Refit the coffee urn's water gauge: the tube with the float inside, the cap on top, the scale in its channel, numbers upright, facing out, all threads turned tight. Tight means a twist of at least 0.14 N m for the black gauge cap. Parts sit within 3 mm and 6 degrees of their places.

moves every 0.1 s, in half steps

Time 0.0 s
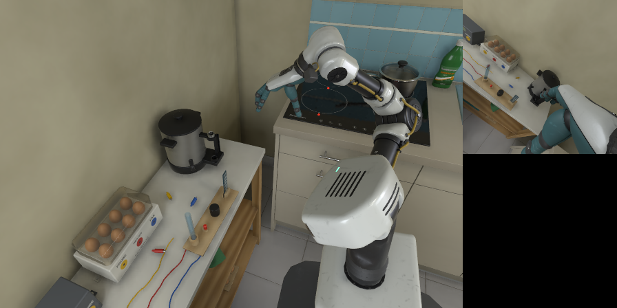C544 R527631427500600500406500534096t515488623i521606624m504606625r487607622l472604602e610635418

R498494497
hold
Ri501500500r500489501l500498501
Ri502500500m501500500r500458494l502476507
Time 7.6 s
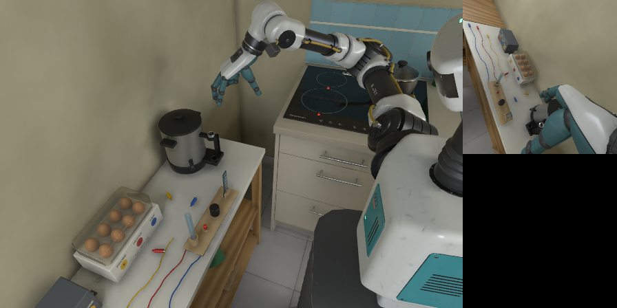C544 R497624432507600506402508482096t515488623i523606624m506606625r490540566l479539560e590605443

R455608467498478501500
R460610461498478501500
R469606456497480502500
R476602452498482504500
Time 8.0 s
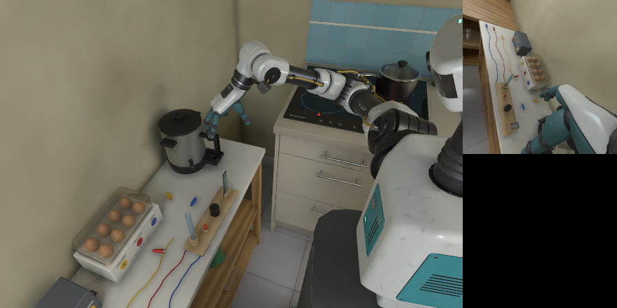C544 R490647425506600505406507467096t515488623i523606624m506606625r490540566l479539560e582628441

R481594453498484504500
R488586452496486505500
R490578452496490505500
R495568456498492504500
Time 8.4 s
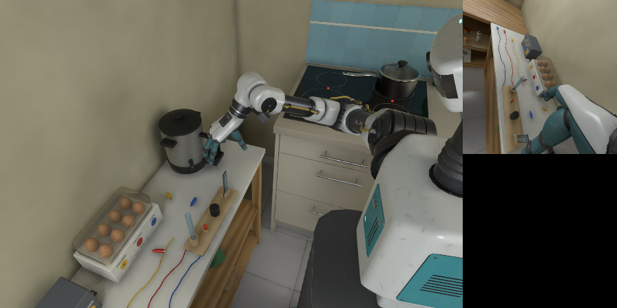C544 R488664416502600503409503459096t515488623i523606624m506606625r490540566l479539560e580645434

R499560459497492502500
R499550463497494502500
R500540469497496502500
R502530476
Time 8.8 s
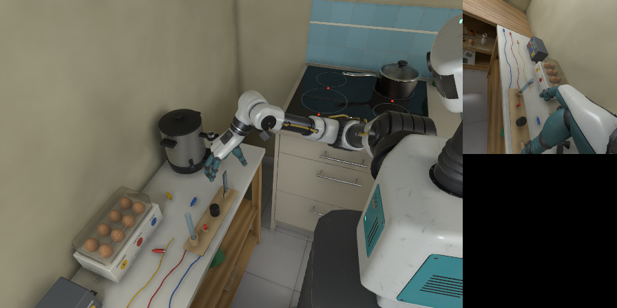C544 R488675409501600500410501456096t515488623i523606624m506606625r490540566l479539560e581657426

R503520482499498503500
R500510488
hold
hold
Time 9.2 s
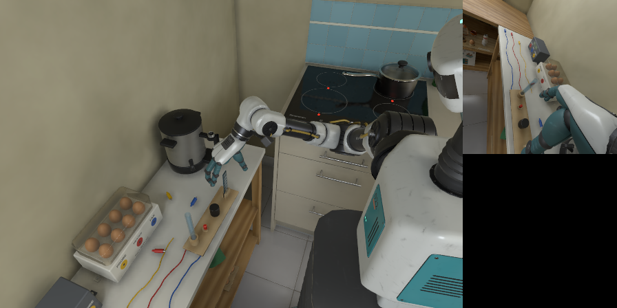C544 R488677408500600500411500455096t515488623i523606624m506606625r490540566l479539560e582660423

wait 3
R500494496
hold
hold
R498498497
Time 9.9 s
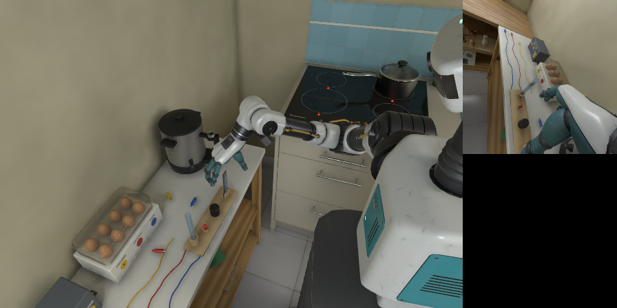C544 R488676407500600500411500455096t515488623i523606624m506606625r490540566l479539560e581660423

hold
hold
R490500492t500503501i500497501m500498500
R481502483t500509502i500493502m500495500r500500498l500500498
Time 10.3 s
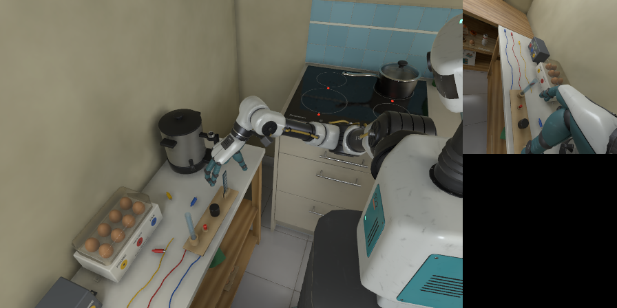C544 R487677407500600500411500455096t515488623i523605625m506606625r490540566l479539560e580662422

R472504477t500502501i500496501m500499500r500501500l501500500
R470504476t500511502i500492501m500493500r500500499l501500499
R470506476t500502500i501498500m500495500r500500501l500500501
R470506476t500509501i500498500r500500499l500500499
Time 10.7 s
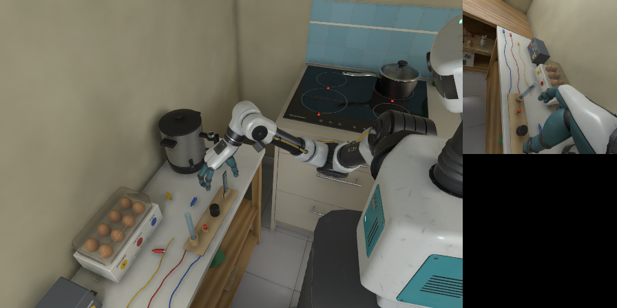C544 R482678403500600500411500455085t515498625i523596626m506599625r490540565l479539559e569672410

R471506475t500500499i500499499m500496500r500500501l500500501
R471504475t500506501i500497500m500495500r500500499l500500499
R471504475t500519501i500490501m500488500r500501498l500500498
R470504476t500501499i500496500m500495500r500500501l500500501
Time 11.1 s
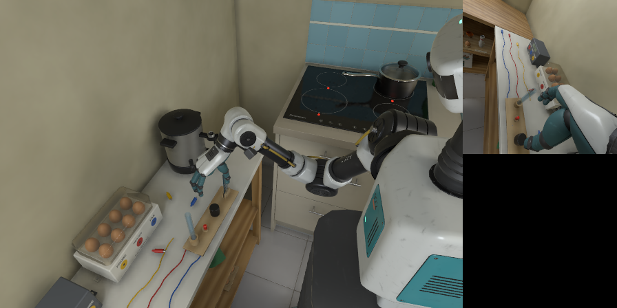C544 R476680399500600500411500455071t515506626i524592626m506592625r490540564l479539558e559677398

R471504478m500497500
R471506478t500493498i500500499m500498500
R472506477499500498500t500501499i500498499
R471504475t500505500i500496500m500495500
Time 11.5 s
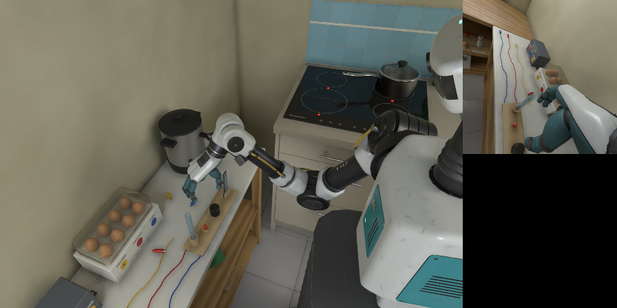C544 R470682395500600500411500455069t515504624i523589625m506587625r490540566l479539560e551678388

R471504475t500506500i500495500
R471504475t500509500i500495500m500496499r500500499l500500499
R472504477t501521498i500490499m500490498r500500497l500500497
R472504477t500504500i500495500m500495500r499500500l501500500
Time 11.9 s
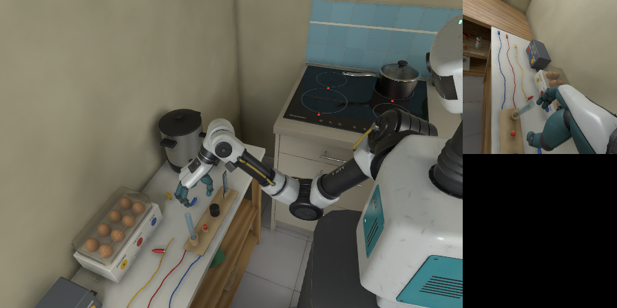C544 R464683390501600499411500455050t516516624i523582625m506581624r490540565l478539559e544678380

R472506477t499500500i500498500m500499501r500500501
R472506477t500504500i500495500m500497500r500500499l501500500
R472508477t500501500i500496500m500496500r500500501l500500501
R472510477t500507499i500496500m500496499r500500499l500500499
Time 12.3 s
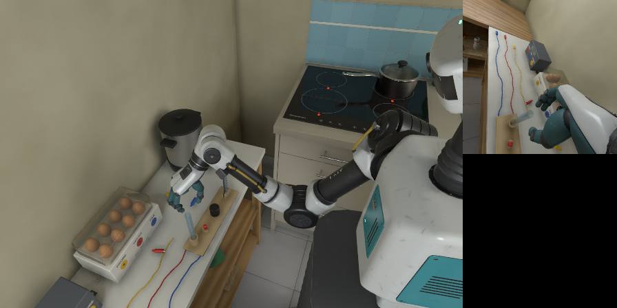C544 R458685386501600499411500455040t515521624i523575625m506576625r490540565l479539559e539677373

R481518483t500498500m500498500r500500501l500500501
R491522489t500506500i500497500m500498500r500500499l500500499
R499516494t500497501i501500500m500500501r500500501l500500501
hold
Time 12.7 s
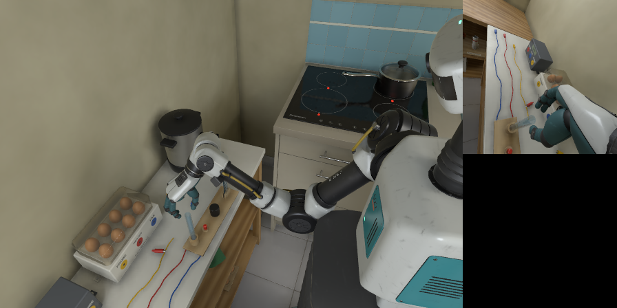C544 R455689384501600499411500455035t515524624i524573625m506574625r490540565l479539559e539677370

Ri500501500
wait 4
R503496498
hold
hold
hold
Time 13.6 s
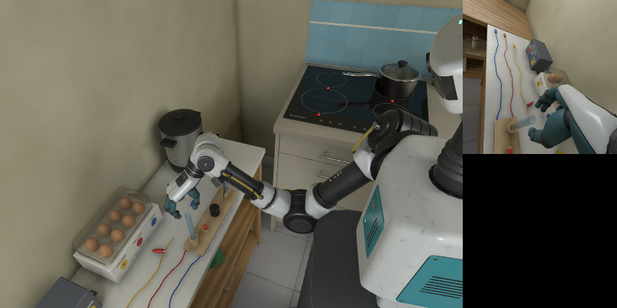C544 R455689384501600499411500455040t515520625i524574625m506574625r490540566l479539560e539677370

R502504496t500503500m500499500
R502510496501500502500t500508499i500497500m500497499r500500498l500500498
R502518496t500502500i500500501m500499500r500500499l500500499
R503522498t500505499i500497500m500497500
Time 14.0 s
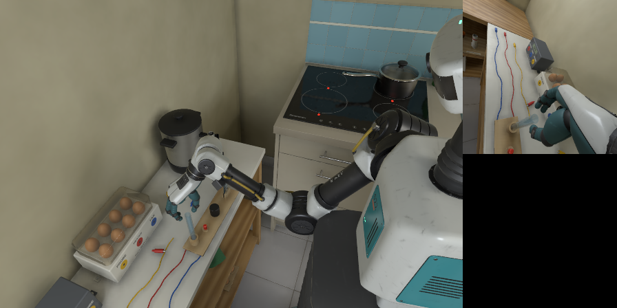C544 R455692384500600500411500455034t515524624i524573626m506572625r490540565l478539559e540678369

R503522498t500499500i500497500r500500501l500500501
R502520499t500504499
R501510497t500498500i500499500m501500500
Rm501500500
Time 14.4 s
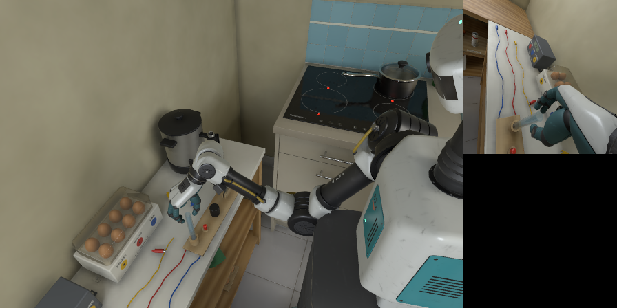C544 R455696384500600500411500455030t515526624i524570625m506570625r490540566l478539560e542679369

Rt500497501
Rt500503501i500495500m500495500
hold
Rt500505500i500495500m500495500
Rt500505500i500495500m500495500
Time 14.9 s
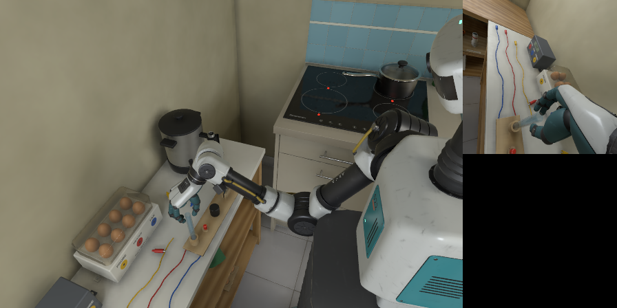C544 R455696384500600500411500455023t515528625i524565625m507565625r490540566l478539560e542679369

Rt500505500i500495500m500495500
Rt500505500i500495500m500495500
Rt500505500i500494500m500495500
Rt500503499i500498499m500499499
